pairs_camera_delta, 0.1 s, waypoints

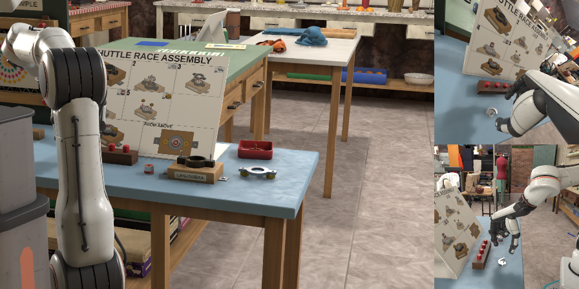R -342 -5 1604, -1 96 29, 77 -18 62, 36, tips 21 27 177, 22 106 178, 9 62 105, -14 57 93, -30 55 84. Base. Camera 1334, 3 -96 -29

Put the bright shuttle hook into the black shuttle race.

position x=-16 y=+12 z=+4 rotation rx=-0.5 ry=+0.8 rz=+0.9 grip=+1 thumb thumb_x=+0 thumb_y=+0 thumb_z=+0 index index_x=+0 index_y=+0 index_z=+0 middle middle_x=+0 middle_y=+0 middle_z=+0 ring ring_x=+0 ring_y=+0 ring_z=+0 little little_x=+0 little_y=+0 little_z=+0 | base forward=+0 left=+0 turn_left=+0.0
